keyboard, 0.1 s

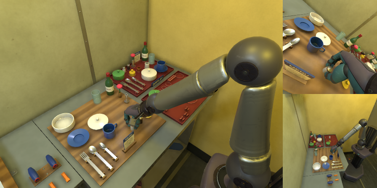R -36 668 529, 0 100 0, -75 0 66, 19, tips 15 28 125, 24 61 126, 6 64 126, -10 40 66, -22 39 60. Base. Camera 707, 0 67 74, 100 -1 0

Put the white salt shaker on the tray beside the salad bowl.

> x5 thumb 0 -2 0 index 0 1 0 middle 0 -2 0
